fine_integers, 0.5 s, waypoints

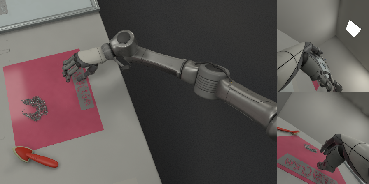R 848 -263 798, 39 47 -79, 56 56 61, 34, tips 15 26 134, 25 76 135, 6 76 135, -11 77 131. L 524 173 962, 27 -95 16, -95 -29 -10, 104, tips 9 10 133, 25 -112 135, 7 -113 135, -11 -113 131. Camera 363 243 1871, 20 -45 -87, -89 -45 3
84764,-26264,79817,10458,25965,9043,3374,1451,2583,13395,2474,7577,13544,636,7575,13534,-1122,7658,13136,52446,17303,96170,12416,-10423,15785,10370,878,986,13311,2492,-11248,13484,652,-11251,13532,-1135,-11318,13131

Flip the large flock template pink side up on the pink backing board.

84887,-26208,77098,10460,25962,9022,3376,1468,2579,13385,2471,7598,13541,639,7522,13538,-1126,7684,13140,52453,17319,96163,12407,-10425,15793,10370,878,986,13311,2492,-11249,13484,652,-11251,13532,-1135,-11318,13131
